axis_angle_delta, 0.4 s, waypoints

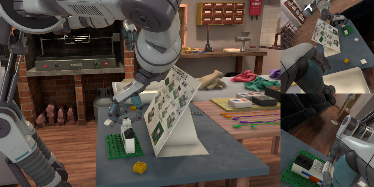R 318 -287 865, -1 -4 -100, -96 27 0, 14, tips 25 34 132, 27 81 135, 9 56 79. L 581 298 1107, 0 0 -100, -1 100 0, 46, tips 21 -25 153, 33 -91 155, 9 -91 154. Base. Camera -4 -1130 1224, 40 88 -26, 91 -42 -2

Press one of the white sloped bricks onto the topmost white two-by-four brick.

right position: 0.0 0.0 -0.1; rotation: 0.80 -0.20 -0.56 0.1; gripper: 1.2; thumb: 0.0 -0.1 0.0; index: 0.0 0.0 0.1; middle: 0.0 0.0 0.0
left position: 0.1 -0.1 0.0; gripper: 4.6; thumb: 0.0 0.0 0.0; middle: 0.0 0.0 0.0
